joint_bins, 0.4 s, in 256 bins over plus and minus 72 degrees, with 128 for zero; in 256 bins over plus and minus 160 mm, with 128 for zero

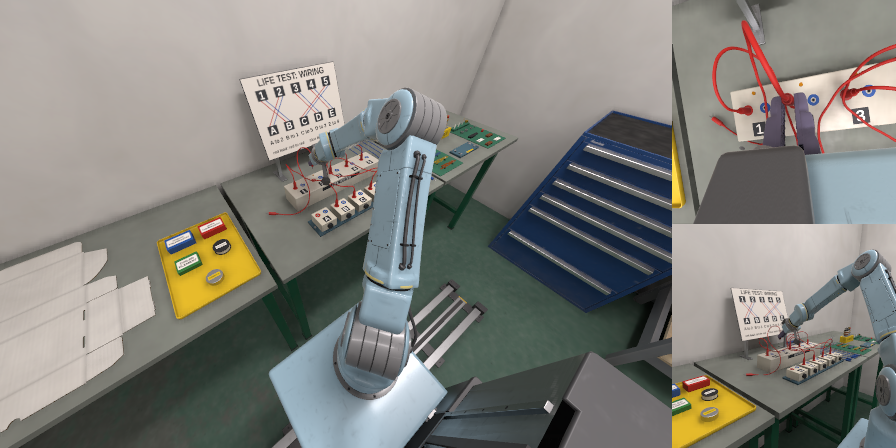R joints 53 40 39 98 -27 8 -9, 666 -241 1012, 72 -1 -70, 0 -100 1, 11. Torso joints 511. Base. Camera 3 138 1497, 54 -40 -74, -60 -80 0

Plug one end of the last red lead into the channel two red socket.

125 131 122 130 129 120 130 0 128 128 128 128
